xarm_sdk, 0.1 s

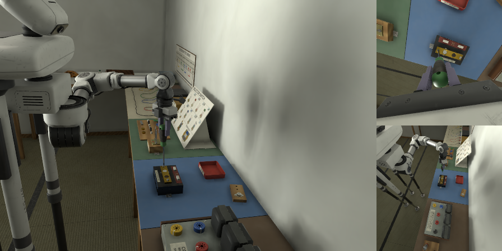R 577 216 229, 2 0 -100, 60 -80 1, 31. Base. Camera 491 -907 709, 16 92 -37, 99 -14 7
arm.set_servo_cartesian([577.4, 215.5, 229.1, 179.2, -0.6, 36.9])
arm.set_gripper_position(241)
base.move(0.0, 0.0, 0.0)

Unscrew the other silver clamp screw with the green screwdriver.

arm.set_servo_cartesian([576.6, 217.4, 229.2, 179.5, -0.6, 8.9])
arm.set_gripper_position(168)
base.move(-0.1, 0.0, 0.0)
